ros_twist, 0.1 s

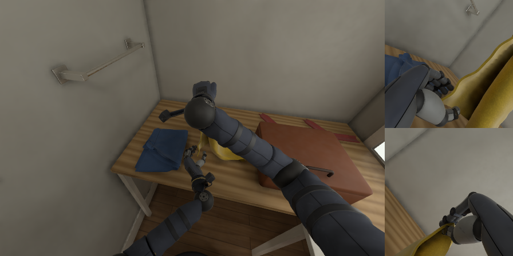R 597 8 1167, 59 -22 -77, 80 18 57, 0, tips 14 40 125, 24 48 125, 6 49 126, -10 43 56, -22 42 51. L 557 18 921, 94 -32 -15, -34 -92 -20, 32, tips 15 -23 124, 21 -70 125, 4 -70 125, -12 -69 122, -27 -71 109. Base. Head 6 43. Camera 133 8 1464, 73 7 -68, 10 -100 0

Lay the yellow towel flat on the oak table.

right_twist: {linear: {x: 0.000, y: 0.000, z: 0.000}, angular: {x: 0.00, y: 0.00, z: 0.00}}
right_gripper: {position: 0.000}
right_thumb: {thumb_x: 0.000, thumb_y: 0.000, thumb_z: 0.000}
right_index: {index_x: 0.000, index_y: 0.000, index_z: 0.000}
right_middle: {middle_x: 0.000, middle_y: 0.000, middle_z: 0.000}
right_ring: {ring_x: 0.000, ring_y: 0.000, ring_z: 0.000}
right_little: {little_x: 0.000, little_y: 0.000, little_z: 0.000}
left_twist: {linear: {x: 0.000, y: 0.000, z: 0.000}, angular: {x: 0.00, y: 0.00, z: 0.00}}
left_gripper: {position: 0.023}
left_thumb: {thumb_x: 0.000, thumb_y: 0.009, thumb_z: 0.000}
left_index: {index_x: 0.000, index_y: 0.014, index_z: 0.000}
left_middle: {middle_x: 0.000, middle_y: 0.014, middle_z: 0.000}
left_ring: {ring_x: 0.000, ring_y: 0.019, ring_z: 0.000}
left_little: {little_x: 0.000, little_y: 0.011, little_z: 0.000}
cmd_vel: {linear: {x: 0.000, y: 0.000}, angular: {z: 0.00}}
head: {pan: 0.00, tilt: 0.00}
